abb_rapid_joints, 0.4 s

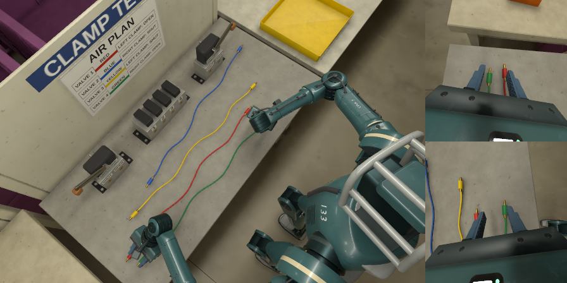R joints 70 35 -85 104 50 -115 -31, 459 -237 73, 15 -56 -82, -99 -11 -11, 47. L joints 45 54 -48 90 -157 104 100, 495 496 75, 10 68 -73, 99 -16 -2, 47. Torso joints 397. Base. Camera 283 322 1213, 22 -27 -94, -79 -62 -1
T_ROB_R: MoveAbsJ [70.0,35.4,-85.3,103.9,50.1,-115.0,-30.6], vmax, fine, tool0;
T_ROB_R: g_MoveTo 46.7;
T_ROB_L: MoveAbsJ [44.7,53.7,-48.0,89.7,-157.0,103.9,100.3], vmax, fine, tool0;
T_ROB_L: g_MoveTo 46.6;
Set_torso [396.9];
Set_base [0.0,0.0,0.0];

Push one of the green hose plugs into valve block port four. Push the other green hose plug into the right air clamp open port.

T_ROB_R: MoveAbsJ [77.0,31.2,-96.7,95.8,62.1,-115.0,-23.5], vmax, fine, tool0;
T_ROB_L: MoveAbsJ [47.2,53.8,-53.0,88.0,-152.5,105.2,109.1], vmax, fine, tool0;
